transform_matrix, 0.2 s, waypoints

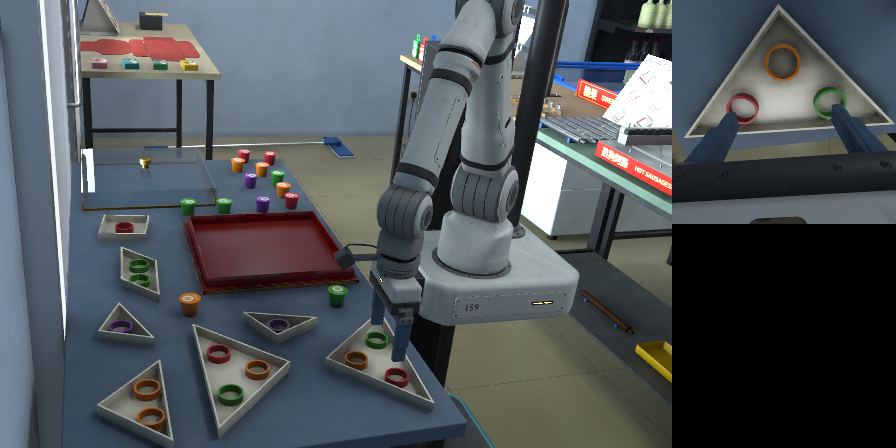R 330 -279 838, -1 1 -100, -100 0 1, 97. Base. Camera 1274 -683 1478, -87 27 -40, 26 96 9
matrix: 0.001 -1.000 -0.008 0.330 -1.000 -0.002 0.005 -0.279 -0.005 0.008 -1.000 0.838; gripper: 0.097
base: 0.000 0.000 0.000

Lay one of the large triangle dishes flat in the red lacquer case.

matrix: -0.003 -1.000 -0.008 0.330 -1.000 0.003 0.005 -0.279 -0.005 0.008 -1.000 0.835
